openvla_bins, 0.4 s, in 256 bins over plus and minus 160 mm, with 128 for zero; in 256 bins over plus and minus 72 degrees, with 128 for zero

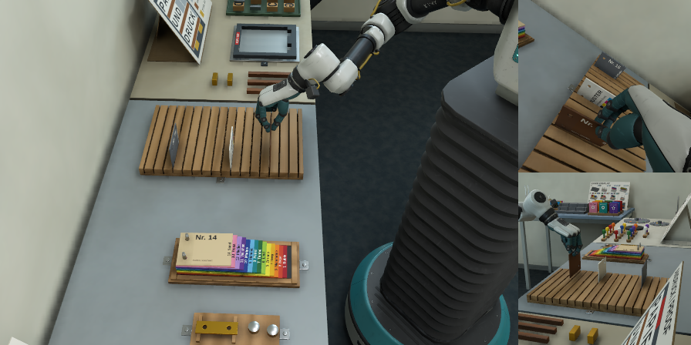R 31 -125 1370, -7 74 66, -100 -8 -2, 0, tips 15 40 124, 24 53 126, 6 54 124, -10 40 61, -21 40 55. Base. Camera 1853, 0 -68 -74

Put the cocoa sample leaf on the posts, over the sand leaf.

125 137 65 128 133 129 0 128 128 128 128 128 128 128 128 128 128 129 126 128 128 126 128 128 128
